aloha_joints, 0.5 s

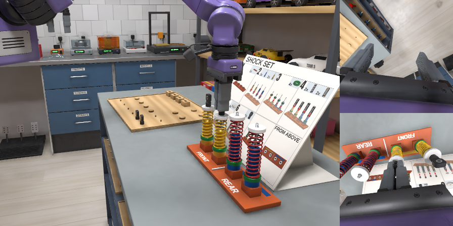R joints 129 33 -67 88 64 -63 -39, 238 -705 994, 0 0 -100, 67 74 0, 8. L joints 155 13 23 102 -4 -72 49, 490 166 1153, 0 0 -100, 0 100 0, 94. Torso joints 837. Base. Camera -474 -966 1220, 82 48 -31, 50 -86 0
[2.705, 0.232, 0.401, 1.777, -0.071, -1.256, 0.847, 1.00, 2.243, 0.569, -1.165, 1.532, 1.118, -1.094, -0.684, 0.09, 0.837, 0.000, 0.000, 0.000]

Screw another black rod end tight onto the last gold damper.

[2.706, 0.232, 0.402, 1.778, -0.071, -1.256, 0.847, 1.00, 2.142, 0.535, -1.194, 1.530, 1.263, -1.165, 0.411, 0.00, 0.838, 0.000, 0.000, 0.000]
